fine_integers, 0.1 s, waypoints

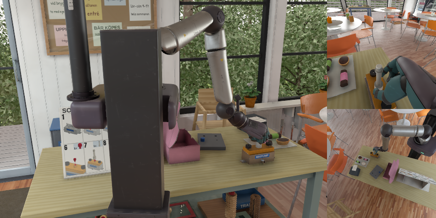R 372 -448 102, 52 -24 -82, -34 -94 5, 19, tips 15 23 124, 15 71 125, 6 43 73, -10 40 64, -22 40 58. Base. Camera -823 -139 589, 96 8 -28, 8 -100 -2
37189,-44831,10196,28199,-4768,8589,1922,1535,2294,12416,1501,7108,12533,646,4324,7311,-967,3978,6439,-2178,3971,5760,0,0,0

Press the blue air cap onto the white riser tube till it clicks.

37184,-44820,10193,28121,-4714,8590,1929,1552,2294,12413,1493,7062,12532,614,4397,7410,-973,4015,6540,-2142,3932,5863,14,7,-1
